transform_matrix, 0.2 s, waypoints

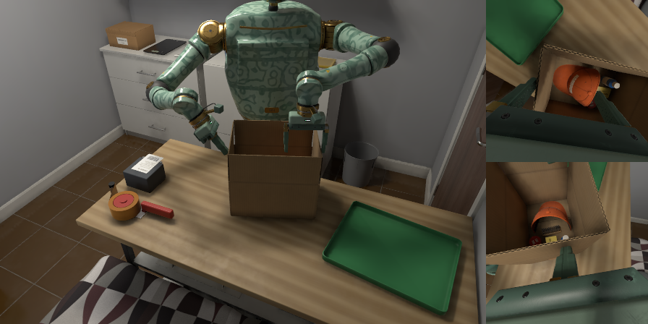R 489 -174 242, 17 58 -80, 98 -6 17, 0. L 507 92 262, 17 -1 -99, -5 -100 0, 110. Base. Camera 1467 -72 919, -80 -3 -60, -2 100 -2
right matrix: -0.051 0.984 0.171 0.489 0.815 -0.058 0.577 -0.174 0.578 0.168 -0.799 0.242; gripper: 0.000
left matrix: 0.984 -0.045 0.172 0.507 -0.044 -0.999 -0.009 0.092 0.172 0.001 -0.985 0.262; gripper: 0.110
base: 0.000 0.000 0.000

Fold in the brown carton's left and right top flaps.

right matrix: -0.050 0.983 0.176 0.490 0.815 -0.061 0.576 -0.142 0.578 0.172 -0.798 0.235
left matrix: 0.984 -0.049 0.174 0.506 -0.048 -0.999 -0.008 0.060 0.174 -0.001 -0.985 0.254
